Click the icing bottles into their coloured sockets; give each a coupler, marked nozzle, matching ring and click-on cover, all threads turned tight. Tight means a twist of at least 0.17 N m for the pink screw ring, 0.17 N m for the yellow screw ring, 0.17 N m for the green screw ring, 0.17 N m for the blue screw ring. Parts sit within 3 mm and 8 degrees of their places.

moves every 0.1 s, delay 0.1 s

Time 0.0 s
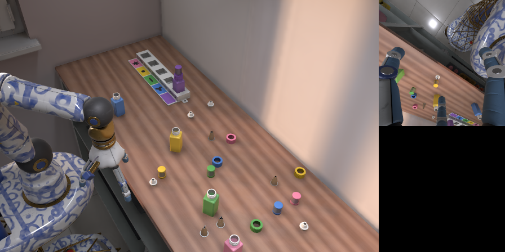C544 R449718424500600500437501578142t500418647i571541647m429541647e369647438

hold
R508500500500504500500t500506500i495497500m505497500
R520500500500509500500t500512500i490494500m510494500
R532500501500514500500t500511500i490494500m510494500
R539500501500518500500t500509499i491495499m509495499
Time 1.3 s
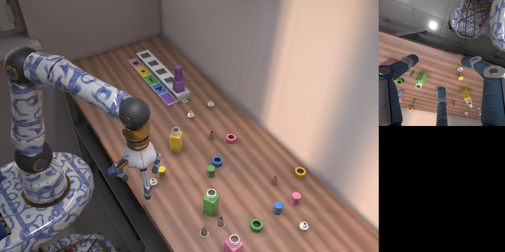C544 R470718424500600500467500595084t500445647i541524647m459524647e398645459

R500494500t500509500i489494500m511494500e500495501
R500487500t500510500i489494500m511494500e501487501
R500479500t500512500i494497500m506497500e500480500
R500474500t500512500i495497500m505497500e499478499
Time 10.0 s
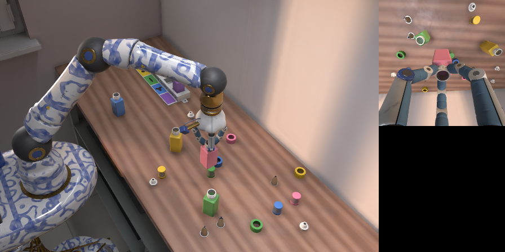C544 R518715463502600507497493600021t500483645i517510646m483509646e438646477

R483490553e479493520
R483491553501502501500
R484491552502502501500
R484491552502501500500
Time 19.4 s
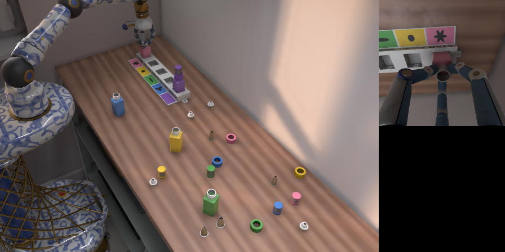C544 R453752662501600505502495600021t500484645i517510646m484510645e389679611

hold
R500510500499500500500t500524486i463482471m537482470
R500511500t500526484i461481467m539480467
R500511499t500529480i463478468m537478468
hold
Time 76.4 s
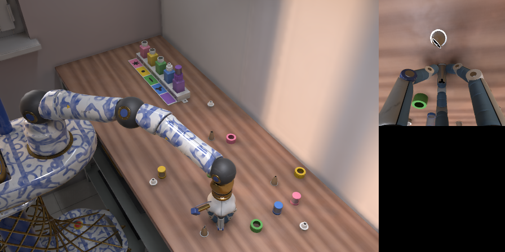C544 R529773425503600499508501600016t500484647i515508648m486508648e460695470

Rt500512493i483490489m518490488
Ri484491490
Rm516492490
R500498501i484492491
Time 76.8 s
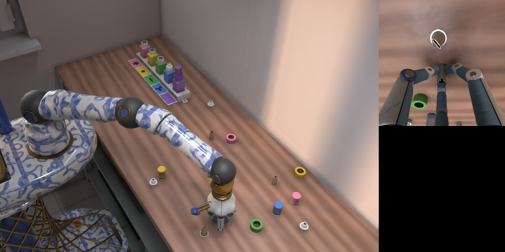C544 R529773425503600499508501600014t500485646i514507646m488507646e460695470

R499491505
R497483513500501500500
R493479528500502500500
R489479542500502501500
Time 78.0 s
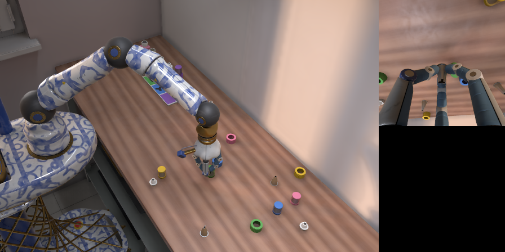C544 R519755469503600498515501599014t500485646i514507646m487507646e450664506

R486486552501502502500
R486486552500502502500
R486485553500502501500
R486485552500502500500
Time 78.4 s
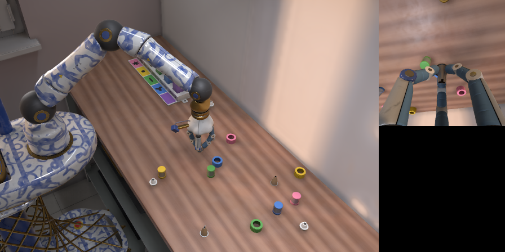C544 R513750491502600499518501598014t500486646i514507646m487507646e442657519

R485486552501502501500e478491524
R486486553501502501500e479494523
R486486552500502501500e479495520
R486486551500502501500e480496518
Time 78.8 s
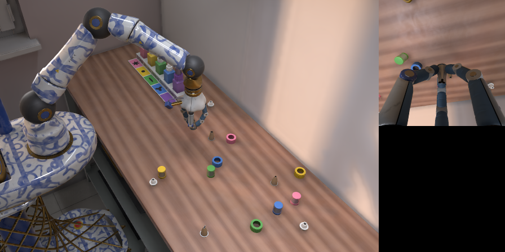C544 R508744513502600499521500598014t500486646i514507646m487507646e432653529

R486486551500503501500e481497517
R486486552e483499516
R486486552501502500500e484500516
R485486552501502501500
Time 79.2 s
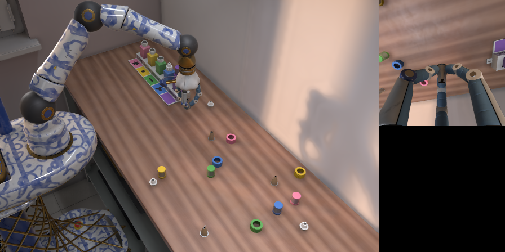C544 R503738535502600499524501597014t500486646i514507646m487507646e424651537

R486486553501502501500
R486486552500502501500
R486486552500502500500
R486486552501502500500e492510516
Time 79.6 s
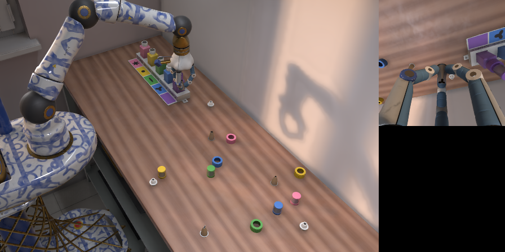C544 R497731560501600499528501596014t500486646i514507646m487507646e418653545

R486487552501502501500
R486487552501502501500
R486489553501502500500
R486493552501502500500
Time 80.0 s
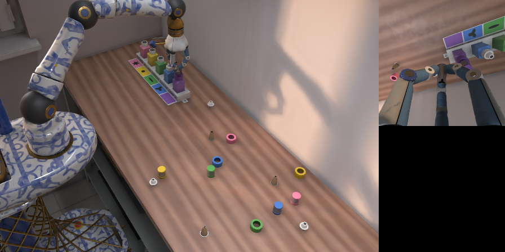C544 R492726579501600499530501595014t500486646i514507646m487507646e416657550

R485500552500502501500
R486508551500502501500
R488522544501502500500
R491533534501502500500
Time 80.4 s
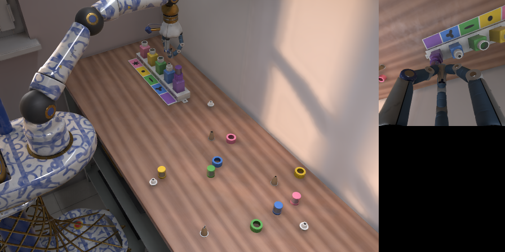C544 R486725602500600499533501594014t500486646i514507646m487507646e420668556

R495533520501502500500
R499528509501502501500
R500515502e497506504
hold
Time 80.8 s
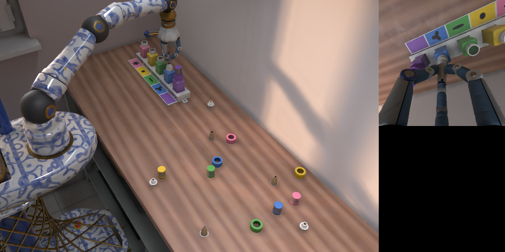C544 R484739612500600499536501593014t500486646i514507646m487507646e421678561

R500500499
hold
R500501500
R500506501500501499500
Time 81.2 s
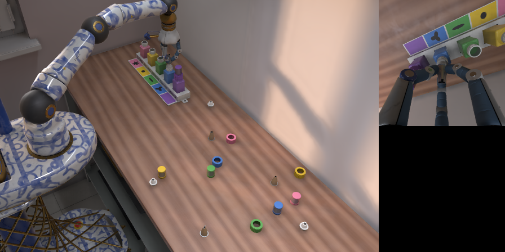C544 R484740612500600500536500593014t500486646i514507646m487507646e421677561

R500513501500503499500
R500514500
R500511499
R500506499
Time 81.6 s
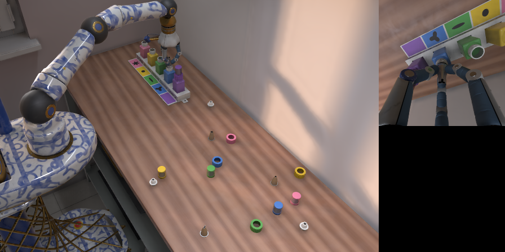C544 R484744612500600500539500592014t500486646i514507646m487507646e420678562

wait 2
R500500500t500506497i491496495m508496496
R500499500t500500501i499500500m501500500
Rt500499500i501500500m499500500
Rt500498500i501501500m499501500
Rt500498499i502501499m499501499
Rt500497499m498501499
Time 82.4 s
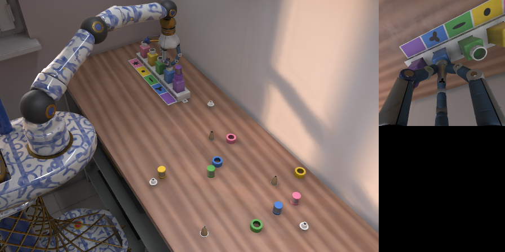C544 R484745612500600500539500592018t500483646i516508647m485508647e420678562

Rt500495500i504503500m495503500
hold
R500499500
R500490500500498500500
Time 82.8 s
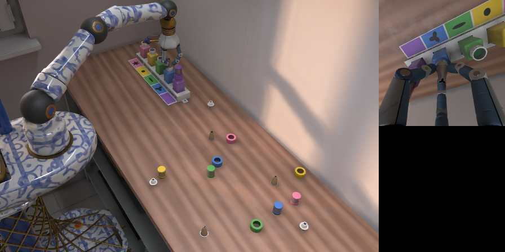C544 R484745612500600500539500592026t500479646i518511647m482510646e420678562

R501479499500496500500
R503465494500494500500
R506456487500492500500t500498500i501501500m499501500
R511461474500491500500t500492500i506503500m494504500
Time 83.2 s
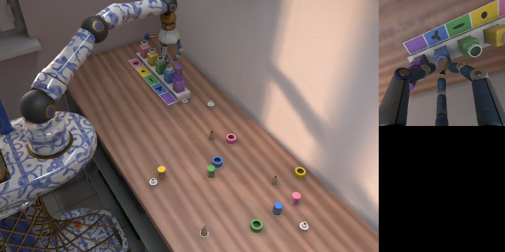C544 R485737611501600500534500594029t500478646i520511647m480511647e421676560

R516474461500491501500t500490500i508505500m492505500
R519489453500491501500e497476486
R520501451500491500500e497479487
R521510451500491499500e500483487
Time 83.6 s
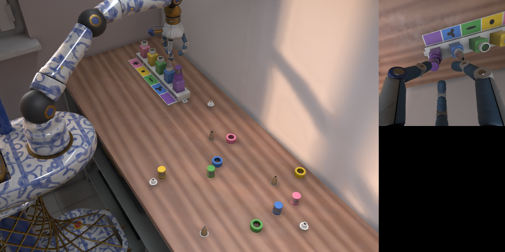C544 R490726596500600500521500598045t500469646i526515647m474515647e421666554

R521515451500491500500e504488486
R520517450500490500500e507491487
R520518452499490499500
R520519452499491499500
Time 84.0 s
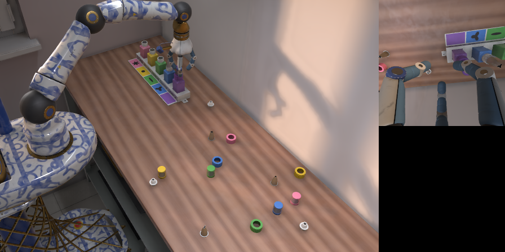C544 R498731575500600501507499600048t500468646i528516647m472516647e422660548

R520519453499491500500
R520519452500491500500
R520519452500491500500
R520519452500491499500e518504485
